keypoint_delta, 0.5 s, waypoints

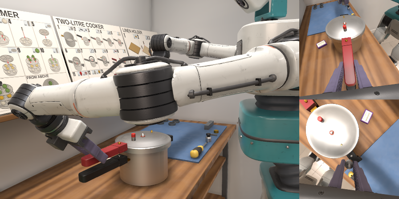R 44 214 942, 2 100 1, -14 0 99, 25. L -151 271 691, 41 71 57, 81 0 -58, 30. Base. Camera 412, 0 16 99, 100 3 0

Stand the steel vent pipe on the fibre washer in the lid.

R442512432503500525493501470 L500499499476500519525500484 B500500500
